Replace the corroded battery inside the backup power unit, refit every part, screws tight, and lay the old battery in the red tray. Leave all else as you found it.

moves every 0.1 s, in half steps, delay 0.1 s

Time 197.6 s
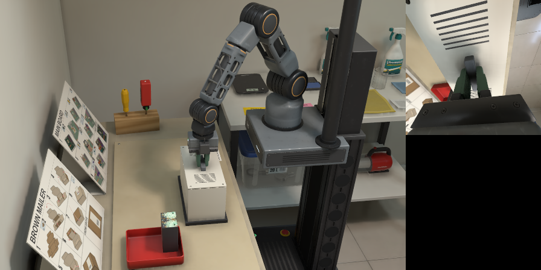C532 R503741596499600500599501513015e546627631

R500504500
hold
hold
R500500500
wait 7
R500500500500500500517
hold
hold
hold
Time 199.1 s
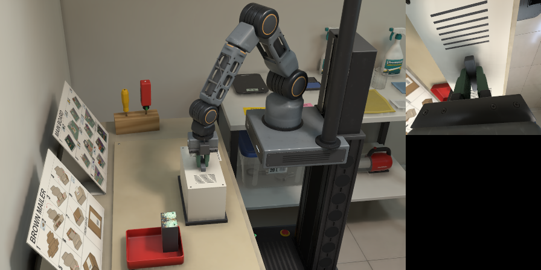C532 R503741596499600500599501513015e546627631

hold
hold
R500498500
R500488500
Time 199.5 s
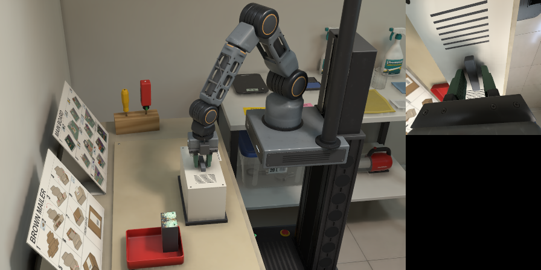C532 R503741596499600500599501513032e546627631

R500476503
R501460510
R504454524500500500488
R509466550
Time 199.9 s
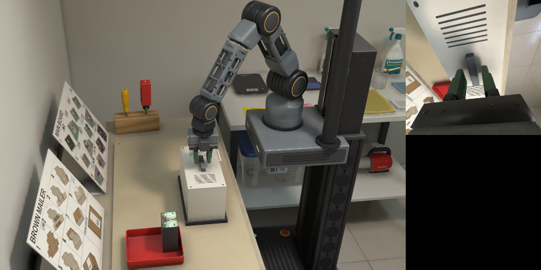C532 R503735597499600500599501513032e550624635

R516488577
R520498598
R521500608
R522504612
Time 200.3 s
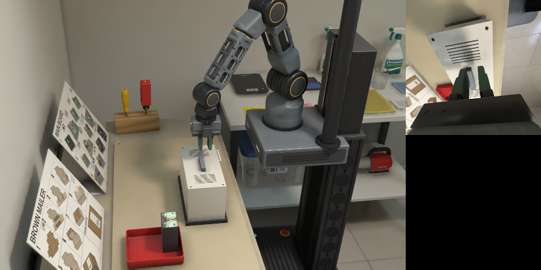C532 R506732613499600500599501513020e556619645

R521514611
R520532606
R517554595
R514578575
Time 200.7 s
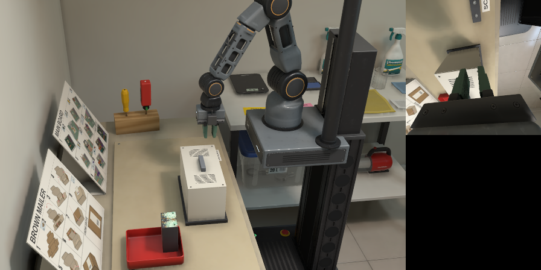C532 R511737636499600499599501513020e556618652

R510596560
R508606548503500500500
R506606538
R505596526
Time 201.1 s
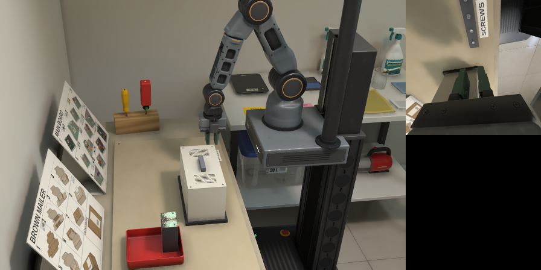C532 R513754647500600500599500513020e542624652

R504582516
R501558507
R500534503
R500514500
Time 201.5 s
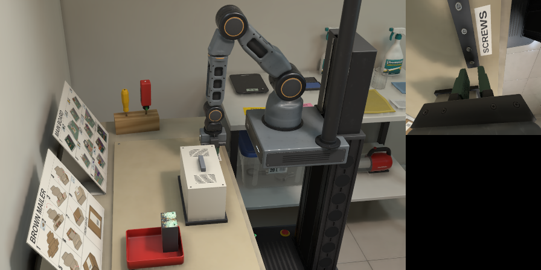C532 R514771650500600500599500513020e525637651

hold
hold
hold
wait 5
R500508500
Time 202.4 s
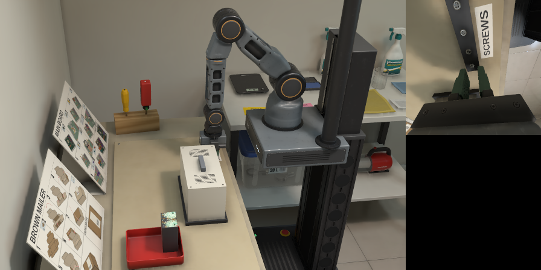C532 R514772650500600500599500513020e523638651

R499518501
R499518501
R500514500
R500508500
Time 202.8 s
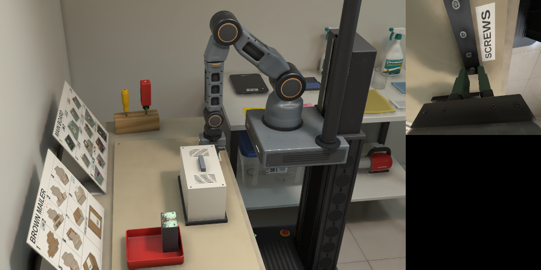C532 R513776650500600500599500513020e521641651

R500506500
hold
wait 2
R500500500500500500480
hold
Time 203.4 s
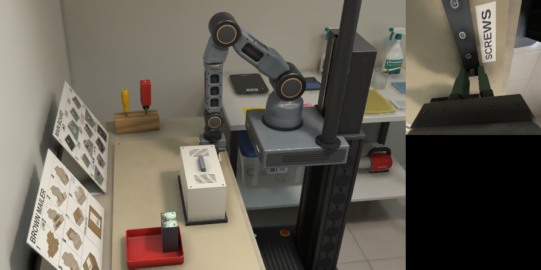C532 R513777650500600500599500513020e520642651

hold
hold
hold
hold
hold
